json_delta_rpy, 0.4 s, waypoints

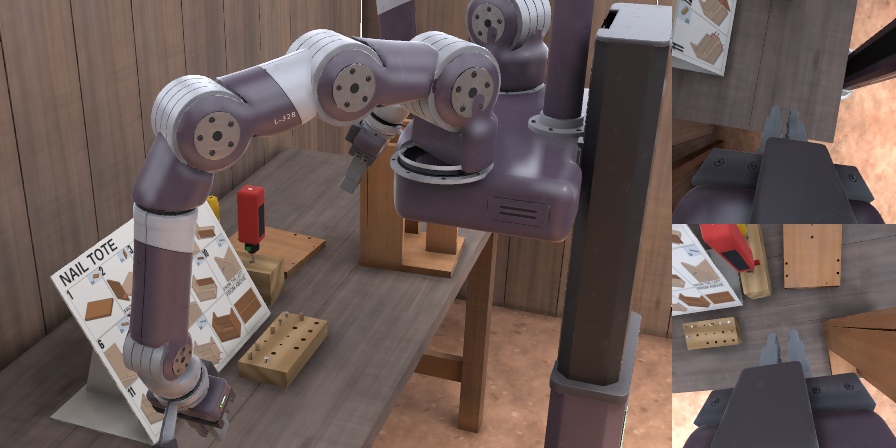R 349 -264 997, 43 1 -90, 4 -100 0, 16. L 315 369 889, 1 -52 -86, -100 0 -1, 13. Base. Camera -205 1259 1663, 33 -85 -42, -93 -36 0

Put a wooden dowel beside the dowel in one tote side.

{"right": {"position": {"x": 17.3, "y": 125.6, "z": -102.5}, "rotation": {"roll": 0.6, "pitch": -0.3, "yaw": -2.0}, "grip": 0.22}, "left": {"position": {"x": -0.5, "y": 0.4, "z": -0.4}, "rotation": {"roll": -0.1, "pitch": 0.0, "yaw": 0.0}}, "base": {"forward": -0.1, "left": -0.1, "turn_left": 0.0}}
